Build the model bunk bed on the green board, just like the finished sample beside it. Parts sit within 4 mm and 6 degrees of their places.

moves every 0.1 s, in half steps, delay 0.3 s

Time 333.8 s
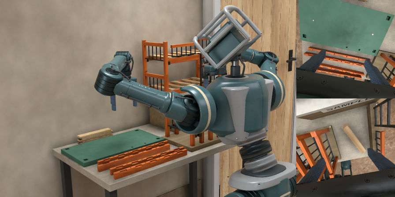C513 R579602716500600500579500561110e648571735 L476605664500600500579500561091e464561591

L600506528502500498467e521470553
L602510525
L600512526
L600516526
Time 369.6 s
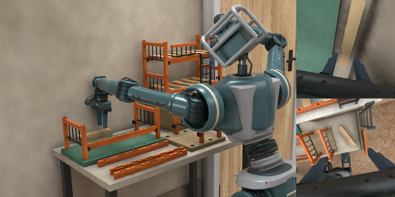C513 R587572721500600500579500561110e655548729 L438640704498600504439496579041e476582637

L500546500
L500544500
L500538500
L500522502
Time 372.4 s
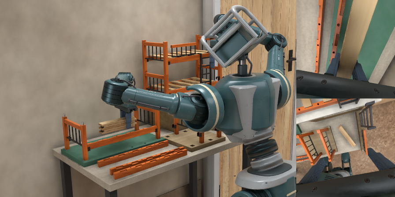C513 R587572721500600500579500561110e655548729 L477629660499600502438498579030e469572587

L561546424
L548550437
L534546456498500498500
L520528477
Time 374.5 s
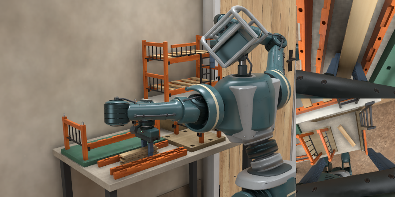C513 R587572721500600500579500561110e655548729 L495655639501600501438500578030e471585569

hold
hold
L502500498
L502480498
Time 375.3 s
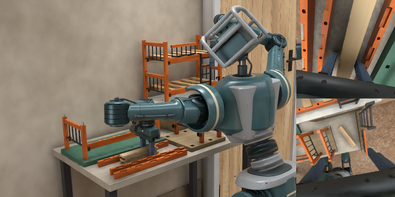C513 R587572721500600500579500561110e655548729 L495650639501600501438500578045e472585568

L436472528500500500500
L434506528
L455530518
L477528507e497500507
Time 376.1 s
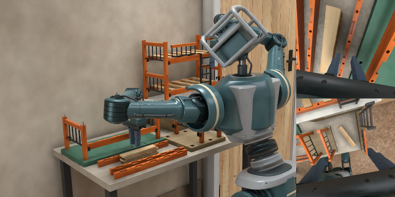C513 R587572721500600500579500561110e655548729 L481643644501600501438500578029e471582570

L500512502
L500526500
L500534498
L500536500
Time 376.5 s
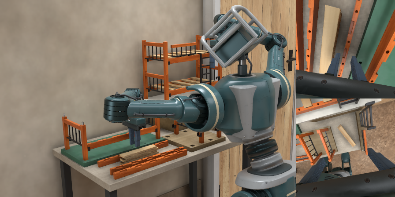C513 R587572721500600500579500561110e655548729 L481644645501600501438500578029e471582571

L500534500
L500530500
L500520500
hold
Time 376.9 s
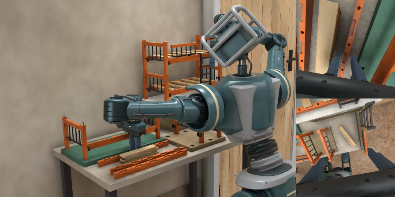C513 R587572721500600500579500561110e655548729 L481652644501600500438500578029e471584571

hold
L500500500500500500472
hold
hold
hold
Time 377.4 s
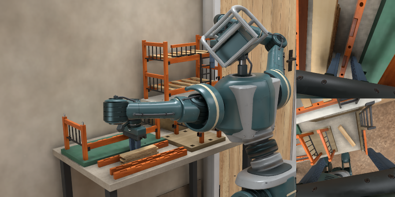C513 R587572721500600500579500561110e655548729 L481654644501600501438500578029e471585572

hold
hold
L500498500
L500482500
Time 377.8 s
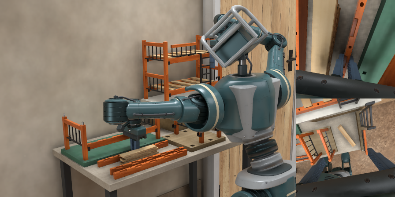C513 R587572721500600500579500561110e655548729 L481654644501600501438500578011e471585572

L500462500
L500446500
L498436500
L495422505
L492406512e502466508
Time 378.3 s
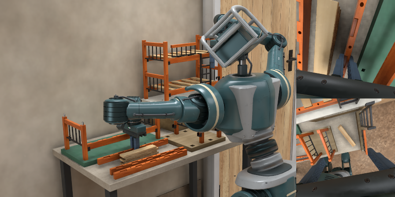C513 R587572721500600500579500561110e655548729 L481647644501600501438500578011e471584571

L491398516
L488398519
L483402526
L478406533500500502500
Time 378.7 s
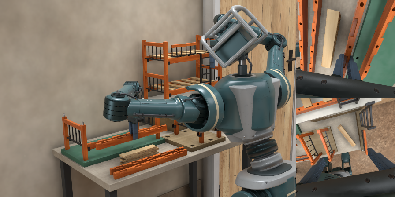C513 R587572721500600500579500561110e655548729 L480627647501600501438500578011e472577572

L467420548
L454438565
L444458575e502458575
L437476577500500500500
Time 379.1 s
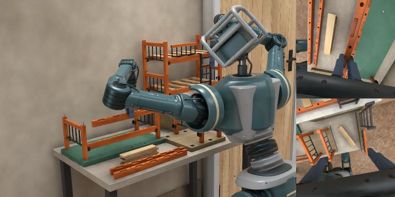C513 R587572721500600500579500561110e655548729 L475606654501600501438499578011e471568581

L431488578
L429500579
L426510577
L426518573
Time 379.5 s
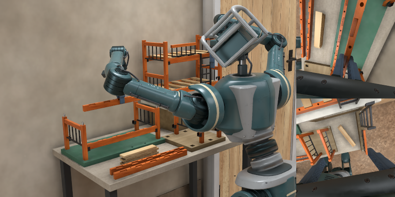C513 R587572721500600500579500561110e655548729 L463600669502600501438500579011e472561599

L437526558
L453530541
L474522522
L489510506
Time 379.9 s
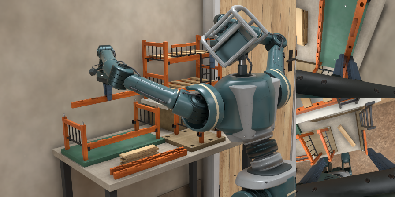C513 R587572721500600500579500561110e655548729 L446602686501600501438500578011e474563618

hold
hold
L500514500501500496500
L500528500505500493500
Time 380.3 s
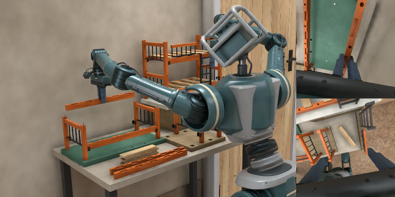C513 R587572721500600500579500561110e655548729 L442605688500600501438499578011e474565622

L498530500
L500520498
L500512498
L497508497
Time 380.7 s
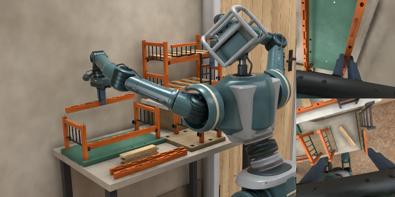C513 R587572721500600500579500561110e655548729 L442610688503600504438499578011e473567621

L498512498
L498520500498500502500
L500536500
L500552500498500502500
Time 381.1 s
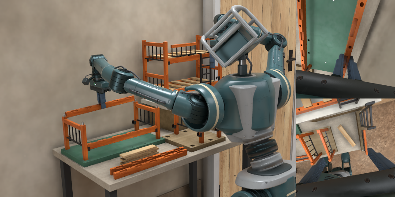C513 R587572721500600500579500561110e655548729 L442612688503600503438499578011e472568620

L500564500498500502500e493518495
L502568502e493518497
L502562502
L502554500498500502500
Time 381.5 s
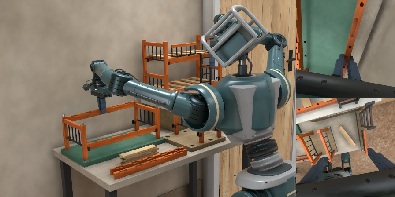C513 R587572721500600500579500561110e655548729 L442621688502600502438499578011e471572619

L502536500
L500520500
L500520500
L500526500
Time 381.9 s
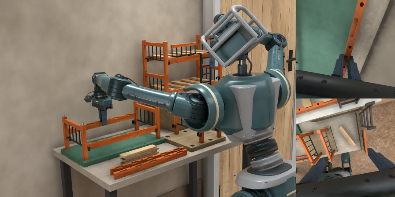C513 R587572721500600500579500561110e655548729 L442635688500600501438500578011e470576619

L500516500
hold
hold
L500504500500500500515
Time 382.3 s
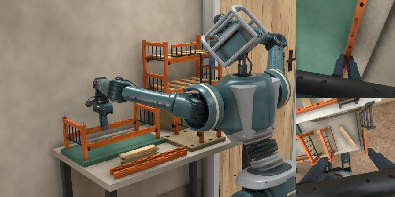C513 R587572721500600500579500561110e655548729 L442639688500600501438499578011e470577619

hold
hold
hold
L500494500
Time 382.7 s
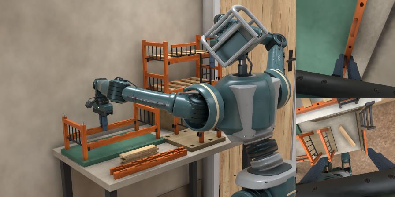C513 R587572721500600500579500561110e655548729 L442639688500600501438499578020e470577619

L500476500
L500456502
L500446500500502500500
L502444498500508500500
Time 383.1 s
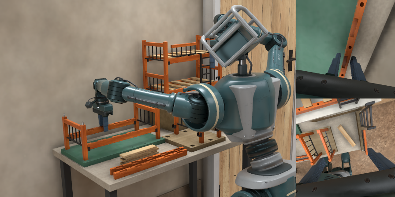C513 R587572721500600500579500561110e655548729 L442637688500600501438499578026e470577619

L504454489500518500500
L510466479500528500500
L516480470500532500500
L519490465500532500500
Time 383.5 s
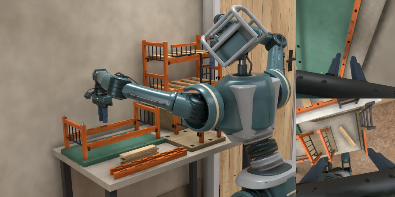C513 R587572721500600500579500561110e655548729 L443626687500600501444499583026e470572618

L517504466500532500500
L514516468498530500500
L508522478498524500500
L504522489500518498500
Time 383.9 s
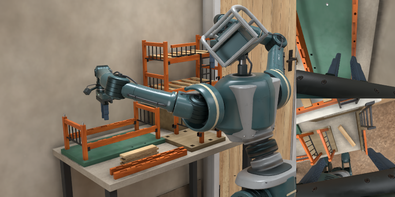C513 R587572721500600500579500561110e655548729 L447624680500600501468499595026e469572609

L501516496
L502506498500502500500
hold
hold
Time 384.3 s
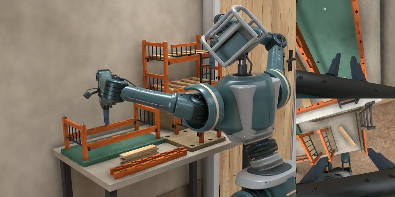C513 R587572721500600500579500561110e655548729 L448628677501600501479499598026e468574605

hold
B499496500
B496490500
B494482500
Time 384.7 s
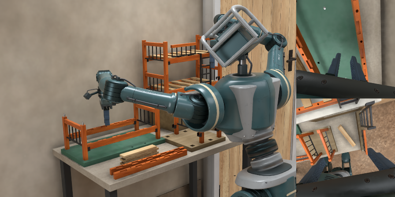C513 R587572721500600500579500561110e655548729 L448628677500600501479499598026e468574605

B492476499
B491471499
B490468500
B489468500
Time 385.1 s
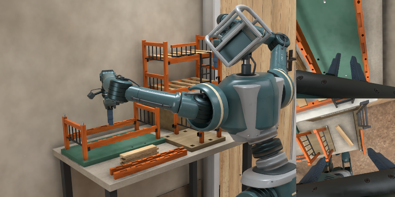C513 R594572723500600500579500561110e662548731 L455628680500600501479499598026e475574607

B489469500
B490472499
B492477499
B495483500
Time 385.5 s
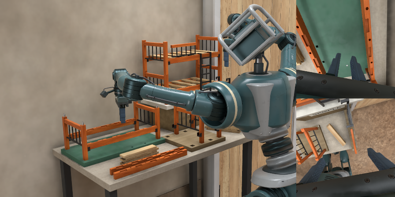C513 R610572729500600500579500561110e676548736 L471628685500600501479499598026e489574612

B497490500
hold
hold
hold
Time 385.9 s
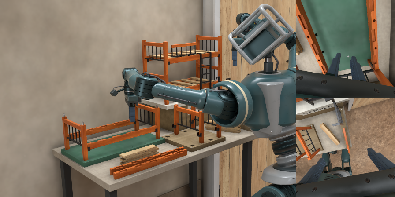C513 R617572731500600500579500561110e684548739 L477628688500600501479499598026e497573615

hold
hold
hold
R500496518e501496496
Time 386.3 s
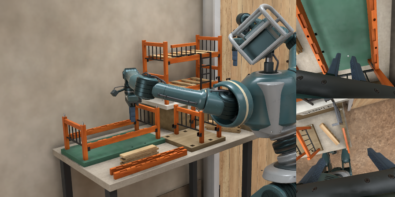C513 R616572731500600500579500561110e684548739 L477628688500600501479499598026e497574615

R498496539e503492493
R501502561e505498497
R508508576e508502498
R519512578e513510503
R528512572e516518507
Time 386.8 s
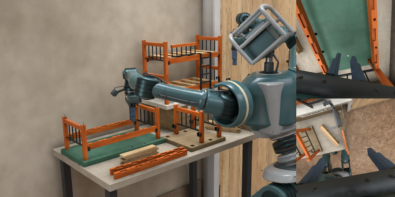C513 R616572739500600500579500561110e685547738 L477628688500600501479499598026e497573615

R527516549e518520506
R522520528
R512514510
hold
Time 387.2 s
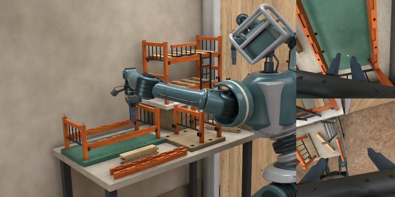C513 R621575754500600499579500561110e688551739 L477628688500600501479499598026e497574615

R500500500
hold
hold
hold
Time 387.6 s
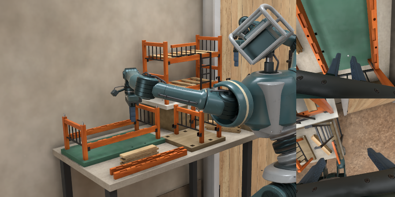C513 R623577755500600500579500561110e690552740 L477628688500600501479499598026e497574615

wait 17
L502496500
L515474503500502500500
L532448506500504500518
L553432509500506500500
L570426512500510500500
L582430511498512500500
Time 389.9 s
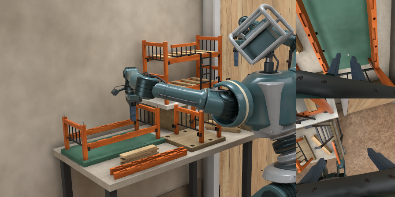C513 R623577755500600500579500561110e690552740 L480622688500600501480499598029e497571615

L590440511498514500500
L597460514500520500500
L604476517500524498500e515472521
L606492518500524498500
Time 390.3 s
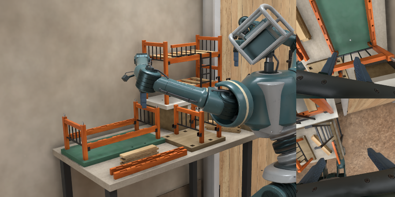C513 R623577755500600500579500561110e690552740 L498607691500600501489499599044e500564617

L607504522500524500500
L606508527500522498500
L605508531500518498500
L602510536500512498500
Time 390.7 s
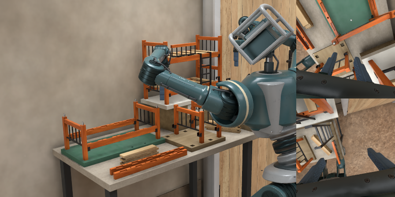C513 R623577755500600500579500561110e690552740 L518604695500600501505499600044e503559624

L601512540500510498500
L601516542500510500500
L601520542502510500500
L597530541502510498500e549496569
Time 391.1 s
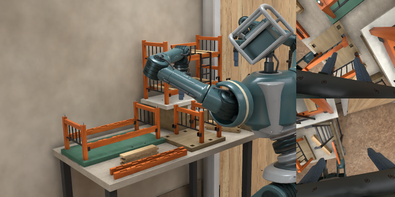C513 R623577755500600500579500561110e690552740 L541606702500600500518500598044e509557638

L593540542500512498500
L586552541500514500500
L580562540502514500500
L571572536502516498500
